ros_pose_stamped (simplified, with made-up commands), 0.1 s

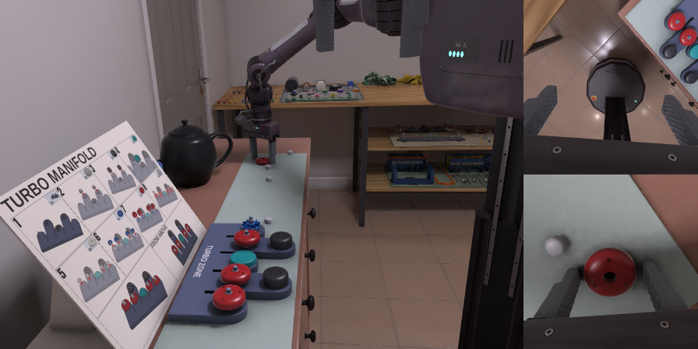R 124 -703 20, 0 1 -100, 25 -97 0, 66. L 506 85 436, 0 0 -100, 0 -100 0, 110. Camera 861 425 475, -51 -79 -35, -83 56 -5
right_pose: {position: {x: 0.1241, y: -0.7035, z: 0.0202}, orientation: {x: -0.992, y: -0.128, z: -0.001, w: 0.002}}
right_gripper: {position: 0.0663}
left_pose: {position: {x: 0.5056, y: 0.0849, z: 0.4358}, orientation: {x: -1.000, y: 0.000, z: 0.001, w: 0.001}}
left_gripper: {position: 0.1100}

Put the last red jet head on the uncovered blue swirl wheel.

right_pose: {position: {x: 0.1239, y: -0.7026, z: 0.0185}, orientation: {x: -0.992, y: -0.128, z: -0.001, w: 0.002}}
left_pose: {position: {x: 0.5051, y: 0.0856, z: 0.4357}, orientation: {x: -1.000, y: -0.001, z: 0.001, w: 0.001}}
